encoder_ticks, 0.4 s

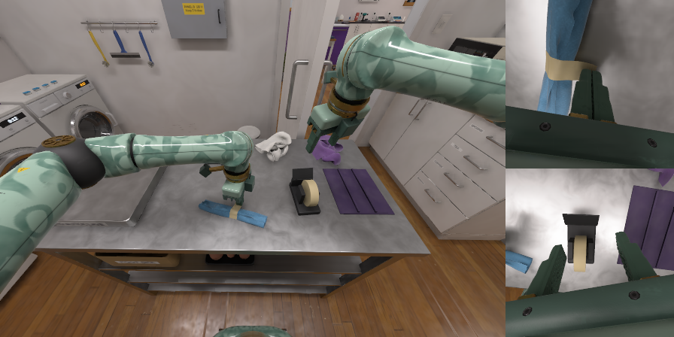R joints 111 42 -89 106 123 -109 78, 523 -182 207, 25 1 -97, 34 -94 8, 60. L joints 91 18 -95 95 113 -100 2, 467 41 28, -1 0 -100, 96 -27 -1, 0. Torso joints 299. Base. Head 0 45. Camera 163 0 477, 71 0 -71, 0 -100 0
3308,2525,1039,3249,3449,807,2938,60,3085,2258,966,3127,3338,909,2075,0,299,0,0,2048,2048,2560

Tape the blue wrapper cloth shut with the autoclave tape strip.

3308,2525,1039,3249,3449,807,2938,60,3073,2257,962,3125,3322,917,2072,5,299,0,0,2048,2047,2560
